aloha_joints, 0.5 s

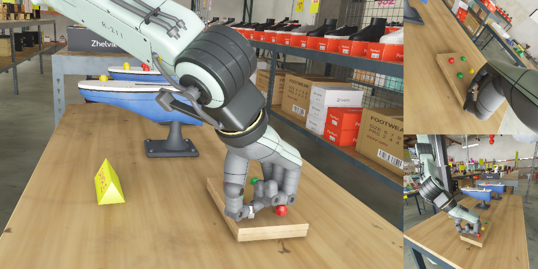R joints -30 45 22 41 -59 -87, 574 429 23, 0 0 -100, -15 99 0, 3, tips 22 39 128, 24 69 131, 8 53 87, -13 49 77. Torso joints 721. Base. Camera 932 64 297, -77 56 -29, 57 82 6
[-0.527, 0.789, 0.390, 0.709, -1.037, -1.518, 0.03, 0.022, 0.039, 0.128, 0.024, 0.069, 0.131, 0.008, 0.053, 0.087, -0.013, 0.049, 0.077, 0.721, 0.000, 0.000, 0.000]

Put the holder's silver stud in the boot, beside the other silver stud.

[-0.527, 0.732, 0.552, 0.673, -1.117, -1.442, 0.00, 0.023, 0.046, 0.126, 0.025, 0.063, 0.128, 0.008, 0.053, 0.079, -0.013, 0.050, 0.071, 0.721, 0.000, 0.000, 0.000]
